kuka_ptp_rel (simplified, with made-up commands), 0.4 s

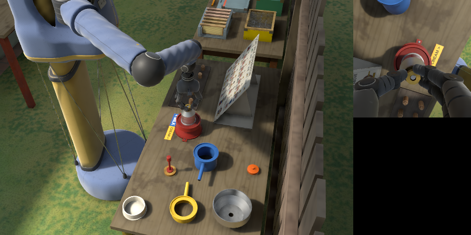R joints 91 49 -117 122 -68 -14 -25, 577 -266 173, 0 0 -100, -99 -10 0, 16, tips 0 -21 176, 15 10 174, -15 24 178. Torso joints 881. Base. Camera 699 -1680 1507, -9 70 -71, 99 9 -4

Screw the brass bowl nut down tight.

PTP_REL {A1 -1.73, A2 0.38, A3 2.22, A4 -0.33, A5 -1.46, A6 -0.42, A7 40.92}
GRIP(0.0)
SET_index({index_x 0.0, index_y 1.4, index_z 1.2})
SET_torso({t1 0.8})
